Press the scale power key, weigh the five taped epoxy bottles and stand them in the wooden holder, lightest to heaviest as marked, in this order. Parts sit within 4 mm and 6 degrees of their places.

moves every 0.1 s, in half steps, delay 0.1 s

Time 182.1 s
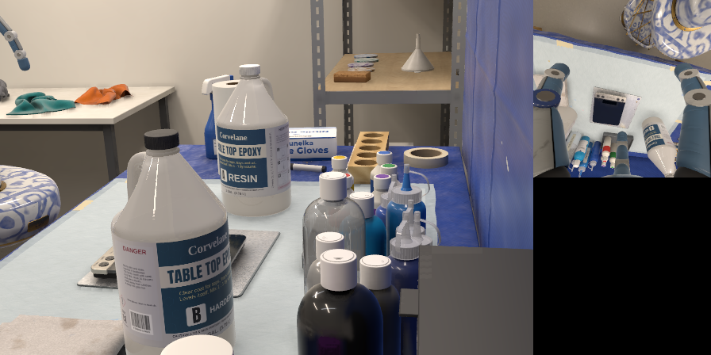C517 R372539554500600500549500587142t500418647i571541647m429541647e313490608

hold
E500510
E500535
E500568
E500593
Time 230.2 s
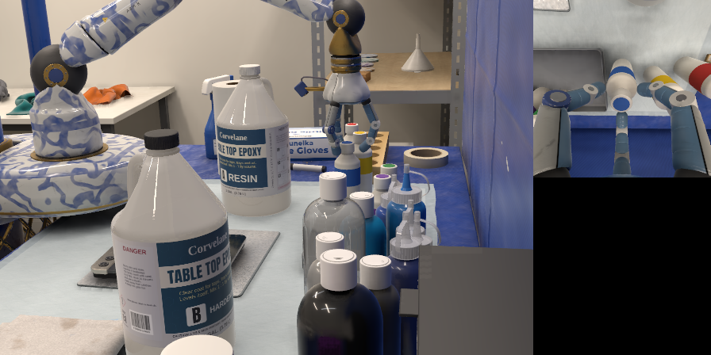C517 R537589585500600500567500575054t500463647i530517646m470517647e462503609

R502452466497500492500
R507466437495500492500
R510484412495502492500
R513496400495502492500
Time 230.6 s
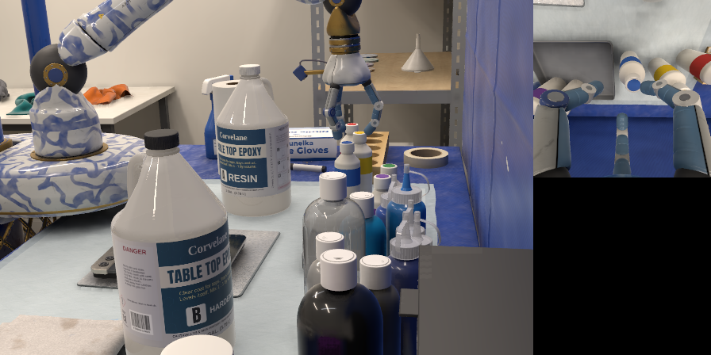C517 R538581576505600497567499575057t500463646i531518646m469518647e461501604

R513496396497500490500
R512496394497500490500
R512496394495500491500
R515498396495500491500
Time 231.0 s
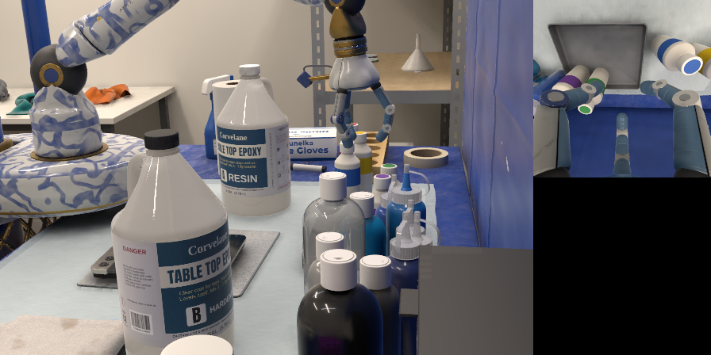C517 R541580553511599495567497574057t500463646i531518646m469518647e463505592

R513496398495502491500
R511498400495502491500
R512500408495500491500
R510504430
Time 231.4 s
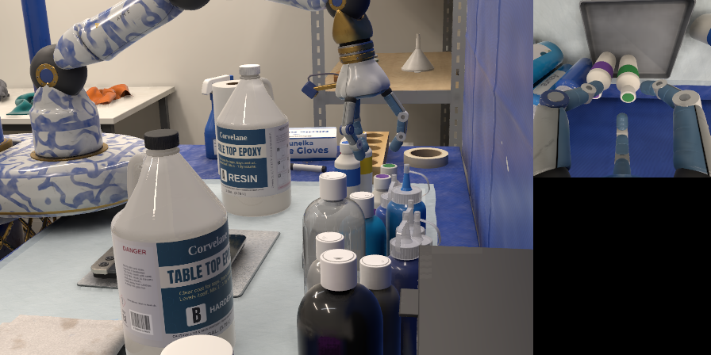C517 R543580532517598491567495574057t500463646i531518646m469518647e464512579

R507506453
R503504475
R501502492
hold
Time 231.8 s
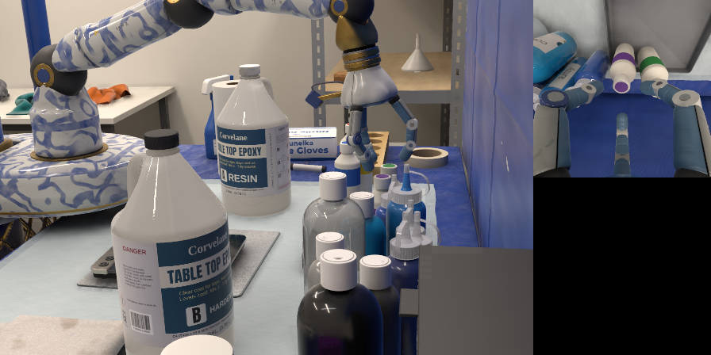C517 R544581523518598491567495574057t500463646i531518646m469518647e465517573

hold
hold
hold
R502524498t500505500i496498500m505497500
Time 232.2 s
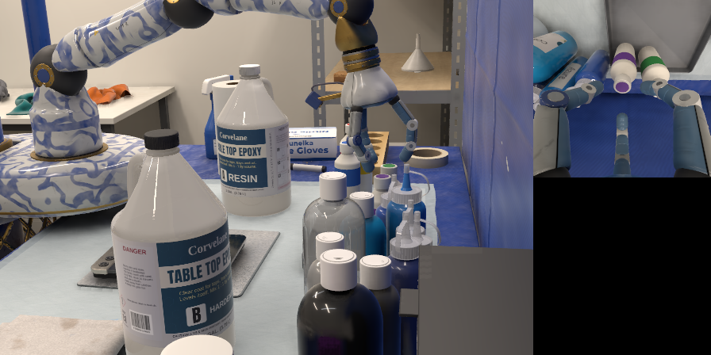C517 R544581523519598490567495574057t500463646i531518646m469518647e465517573

R502546498t500511500i491495500m510494500e511518507
R502548498t500512500i490494500m510494500
R502534500t500512500i490494500m511494500
R500518500t500512500i490494500m511494500
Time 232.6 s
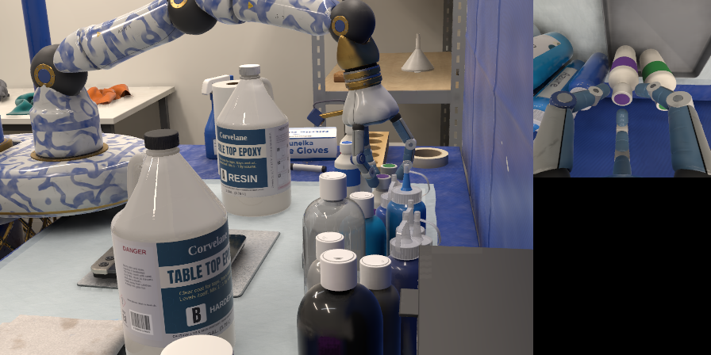C517 R545590523518598490567495574034t500476647i522513646m479512647e466520574

R500506500t500502499i497498499m503498499
Rt500509496i488493494m512493493
Rt500518490i477487485m523486484
Rt500525486i470483479m530483478
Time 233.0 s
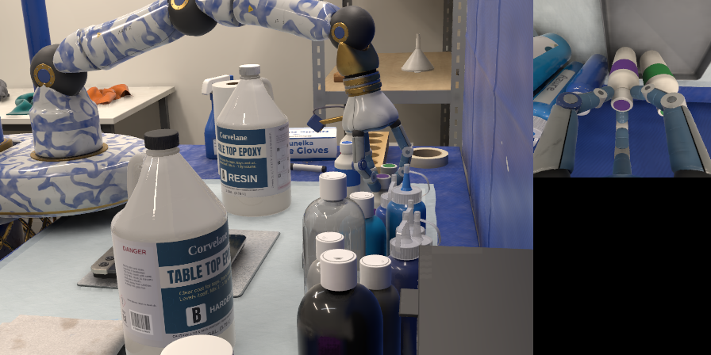C517 R545591523518598490567495574023t500480646i518510646m484509645e466520574

hold
Rm528484481
R500494500
R498476500
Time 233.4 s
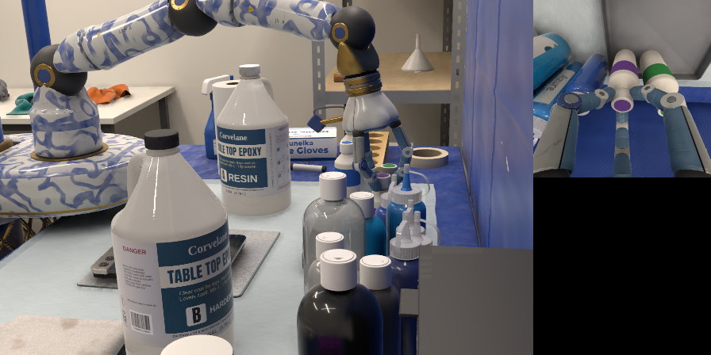C517 R545590523518598490567495574022t500481645i518510645m484509645e466520574

R494456501
R480442502
R458440505
R426458508500500502500
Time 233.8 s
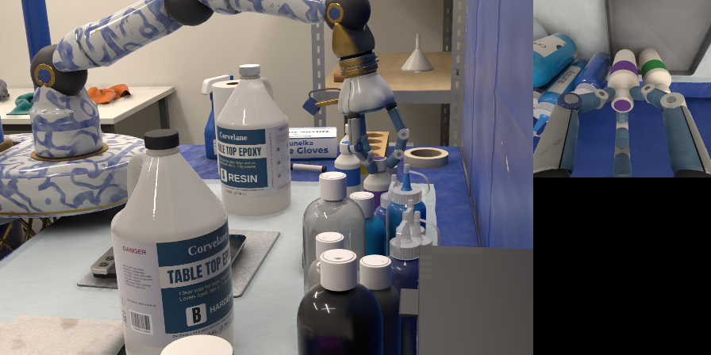C517 R541580523519598490567494574022t500481645i518510645m484509645e463511577

R401480511
R387494513
R383498513
R383498513502498504500e439432527
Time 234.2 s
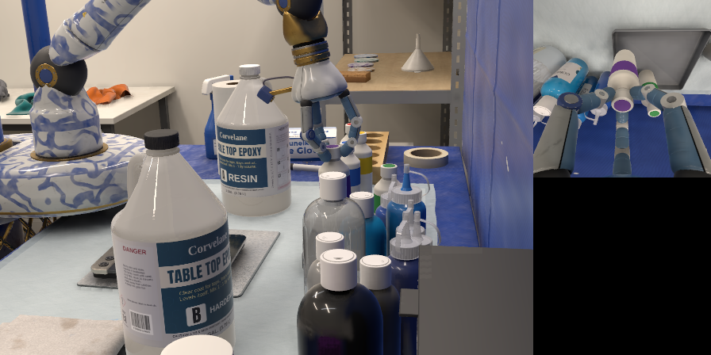C517 R518578526519598490567495574022t500481645i518510645m484509645e450491585

R385498513
R387498513
R385496513500500504500
R385496513
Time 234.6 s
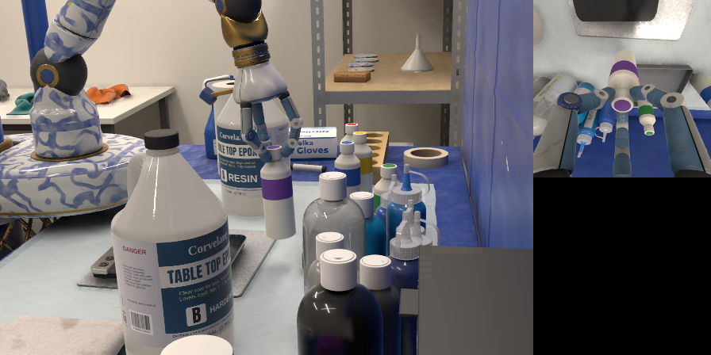C517 R494577529518598491566495575022t500481645i518510645m484509645e435478589

R385498513502500504500
R384498511
R384498511500500504500
R384498511500500504500
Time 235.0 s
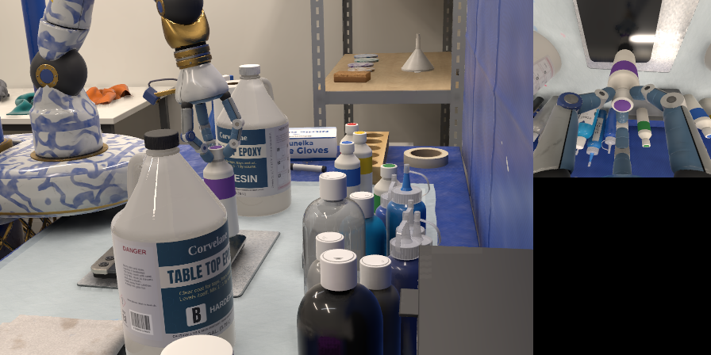C517 R470577532517598491566495575022t500481645i518510645m484509645e418470591

R390502510
R410518508502500504500
R438534505
R468536502
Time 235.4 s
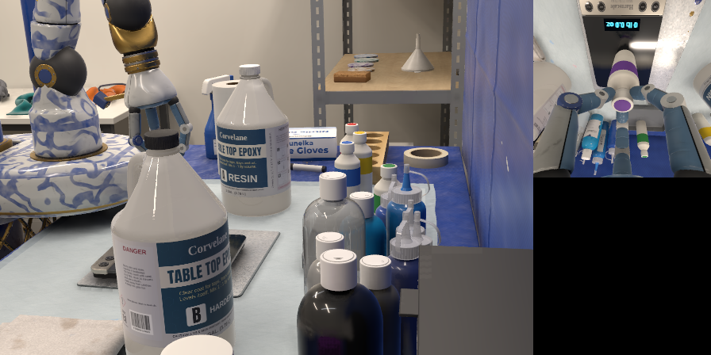C517 R450582535516598492566495575022t500481645i518510645m484509645e407467592

R486528500
R496514498
R500504500
Ri471482479m527484481
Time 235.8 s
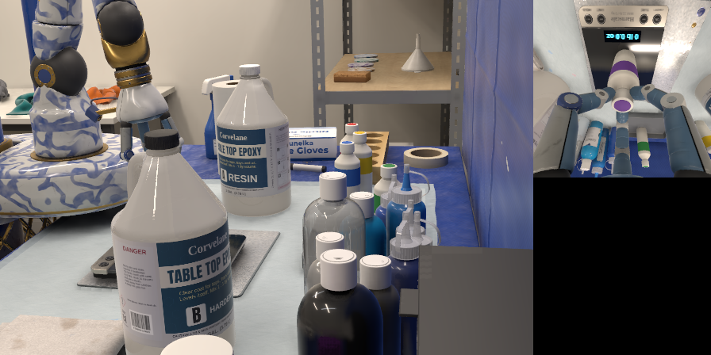C517 R449585535515599492566495575022t500481645i518510645m484509645e409467591

hold
R500502498t500517491i477486486m521488487
R500500498t500506497i492495496m508496496
Rt500499500i500501500m500500501
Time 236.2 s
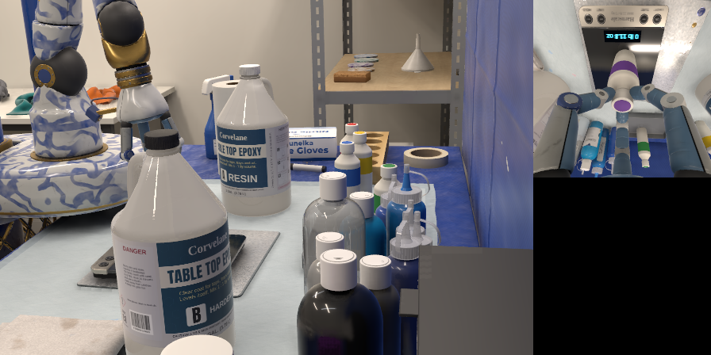C517 R449585534515599492566495575023t500481645i518510645m484509645e409467591

R500500500t500499500i501501500m499501500
Rt500499500i501501500m499501500
Rt500498500i501501500m499501500
Rt500494500i505502500m494503500
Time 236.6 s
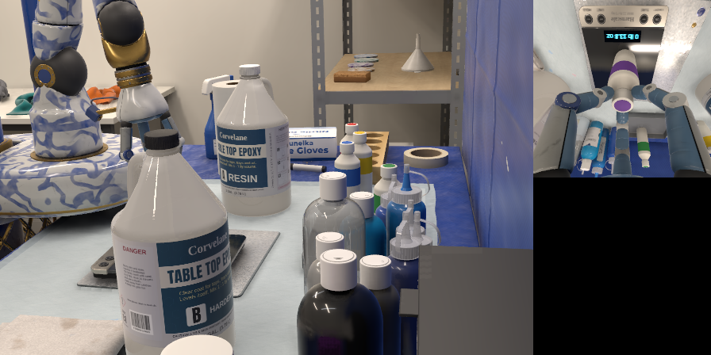C517 R449585535515599492566495575028t500479645i520512646m482511646e409467591

Rt500488500i511506500m488507500
Rt500490501i509505501
R500498498503500506500t500493501m493504501
R502498498505500511500e528506501
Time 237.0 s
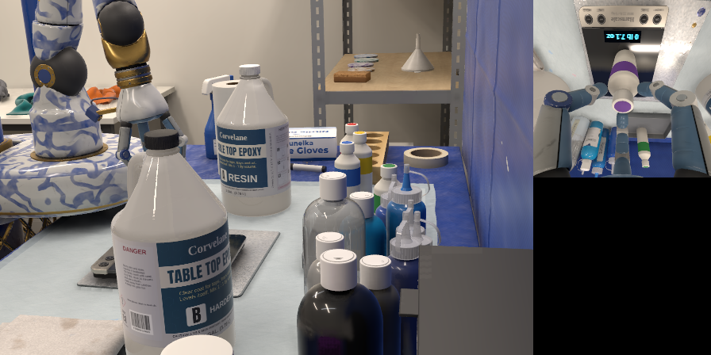C517 R449585534514599493566496575050t500467646i529517646m471517646e410468591

R502500498506500513500
R502500498506500515500
R500500496508500515500
R502498496508500513500
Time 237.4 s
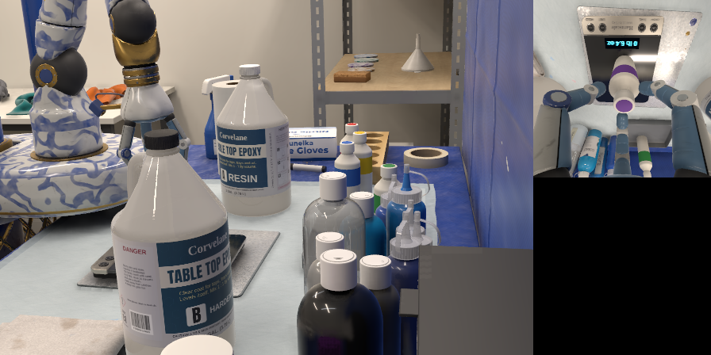C517 R449585534502600499567499575052t500466646i530517647m470517647e417470590

hold
hold
hold
R502498504t500505500i495497500m505497500
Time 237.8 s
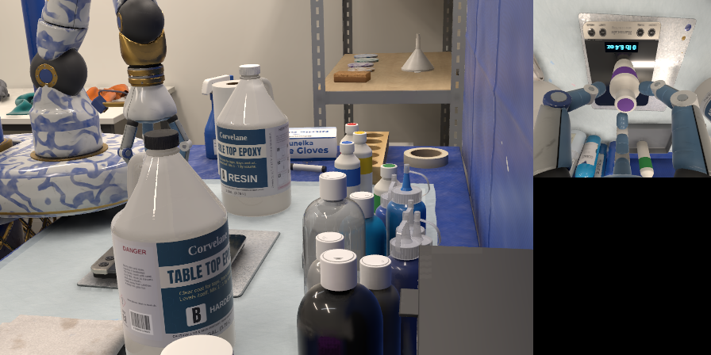C517 R449584534500600500567500575052t500466646i530517647m470517647e419470590

R503498508t500511500i490494500m510494500
Rt500512500i489494500m511493500
R502500504t500512500i489494500m511493500
R502502500t500502499i496498498m504498498
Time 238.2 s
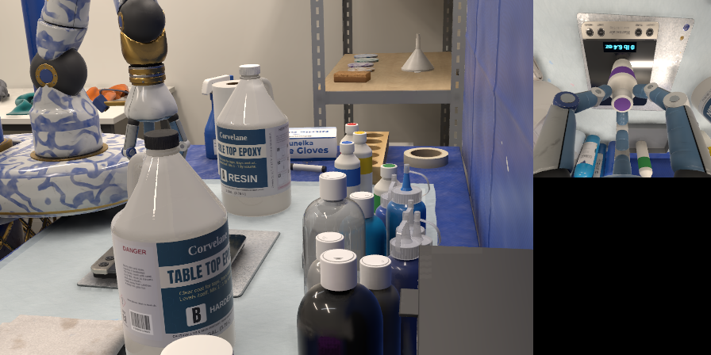C517 R450584535500600500567500575028t500479647i519511647m481511647e419470590

Rt500510495i486492493m514492493
R500500500t500519490i476486485m524486485
Rt500526486i469483478m531482478
Ri470483479m529483479
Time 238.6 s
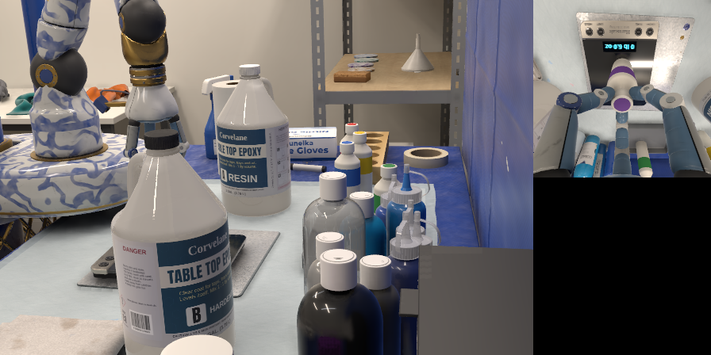C517 R450585535500600500567500575022t500481645i517509645m483509646e419470590

R500496500t500524487
R502480502m529483479
R508464503
R531462511
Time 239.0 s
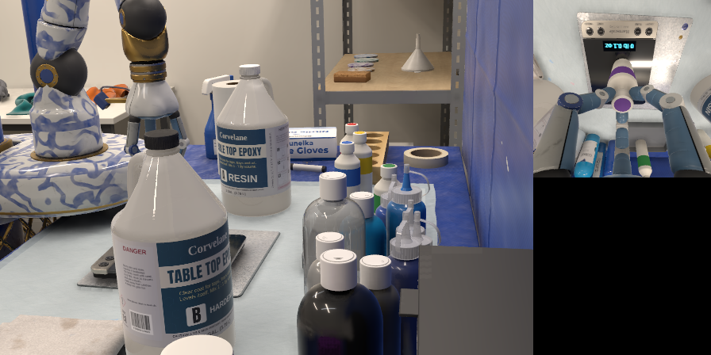C517 R451580535501600500567500575022t500481645i517510645m483509646e416469591

R558468518
R583482523
R596494528
R602502529
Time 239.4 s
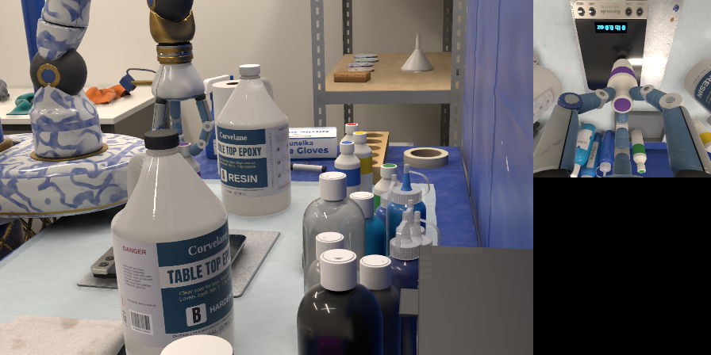C517 R469577540500600500566500575022t500482645i517510645m483509645e422471593

R602502531500500500500e564526515
R602502531
R602500531
R602502529
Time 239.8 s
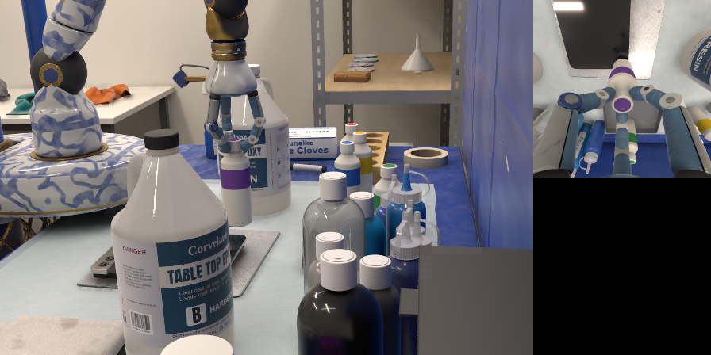C517 R491577546499600500567501575022t500482645i517510645m483509645e436477596

R602502529
R602502529
R600500529
R600500529e557552506
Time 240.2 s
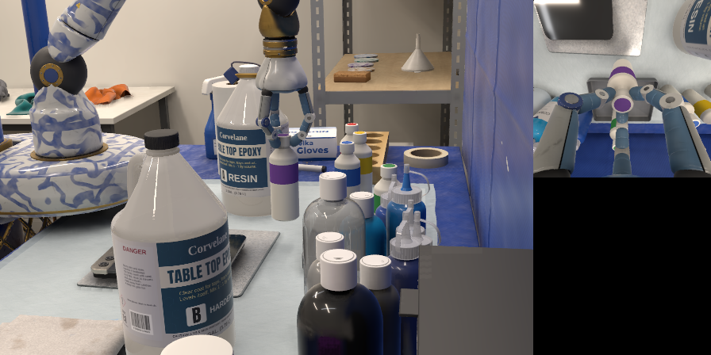C517 R512578553499600500567501575022t500482645i517510645m483509645e448486596

R600504529
R591514526
R575526520
R545542511
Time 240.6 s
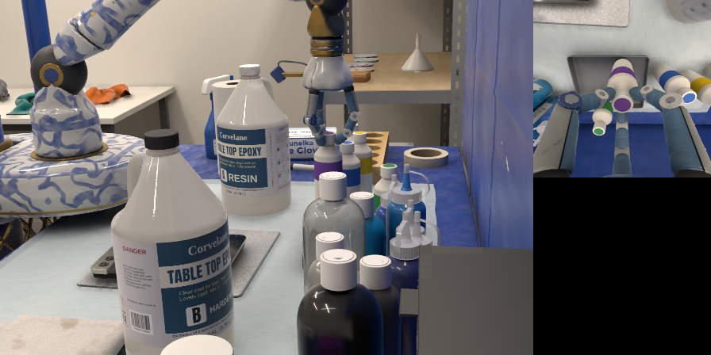C517 R529581557499600500567501575022t500482645i517510645m483509645e460499596

R521554504
R504546500
R500530498
R500512500
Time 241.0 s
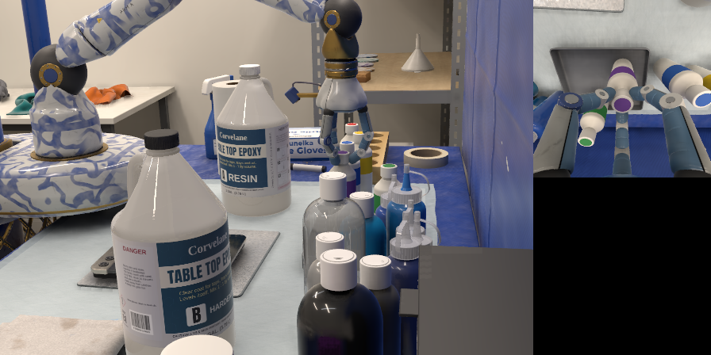C517 R531591558500600500567500575022t500482645i517510645m483509645e463504595

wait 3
Rt500512494i484490491m516491491
Rt500499500i499500500m501500500
Ri501500500m499500500
R500500498t500499500i501501500m499501500
Rt500499500i501501500m499501500
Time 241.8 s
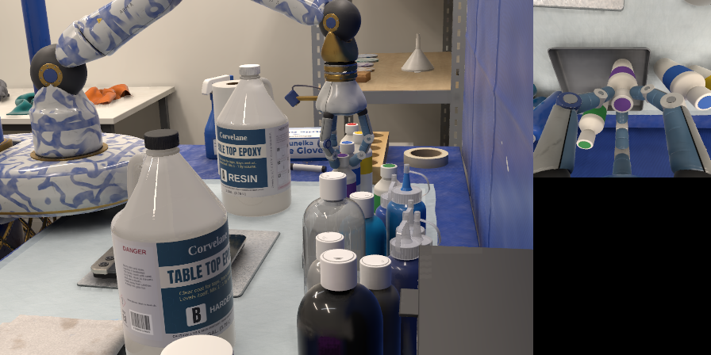C517 R531591558500600500567500575026t500479646i518511646m482510646e463504595

R500500500t500498500i502501500m498501500
Rt500490500i508505500m492505500
R500496500t500485500i514508500m487507500
R500482500t500487501i511506501
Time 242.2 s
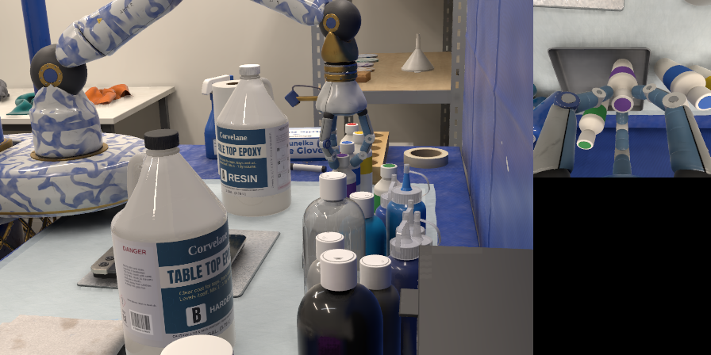C517 R531591558500600500567500575037t500473646i523513646m477513646e463504595

R502464498500500498500
R509452489497500492500i502501500
R518452478494500487500
R538466458492500483500
